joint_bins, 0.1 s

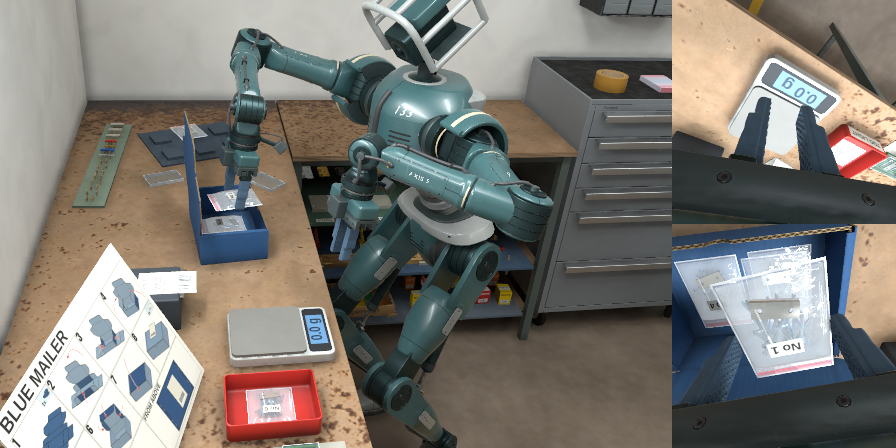R joints 111 22 -106 97 98 -79 78, 483 -63 139, 17 -3 -99, 10 99 -1, 81. L joints 103 71 -88 123 93 -93 52, 403 289 172, 20 0 -98, 1 100 0, 24. Torso joints 315. Base. Camera 1031 1303 913, -45 -74 -50, -87 49 6

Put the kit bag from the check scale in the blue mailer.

128 128 128 128 128 128 128 179 128 128 128 128 128 128 128 57 128 124 121 122
